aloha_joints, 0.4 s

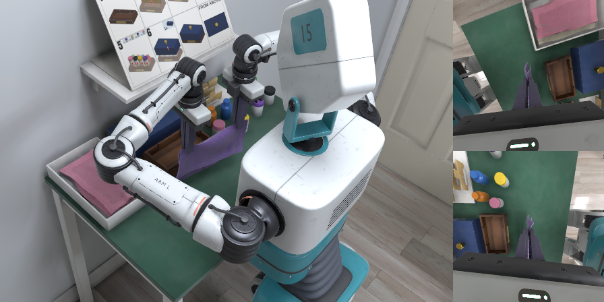R joints 111 48 -96 119 -73 91 -7, 373 -178 204, -1 0 -100, -98 19 1, 4. L joints 96 13 -81 96 97 -100 -18, 408 4 204, 0 0 -100, 98 -19 0, 4. Torso joints 327. Base. Camera -264 753 1194, 41 -58 -70, -76 -64 8
[1.677, 0.235, -1.406, 1.671, 1.695, -1.748, -0.311, 0.03, 1.936, 0.830, -1.678, 2.085, -1.272, 1.594, -0.130, 0.03, 0.327, 0.000, 0.000, 0.000]

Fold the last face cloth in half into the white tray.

[1.677, 0.236, -1.406, 1.672, 1.695, -1.748, -0.308, 0.00, 1.936, 0.830, -1.678, 2.085, -1.272, 1.594, -0.133, 0.00, 0.327, 0.000, 0.000, 0.001]
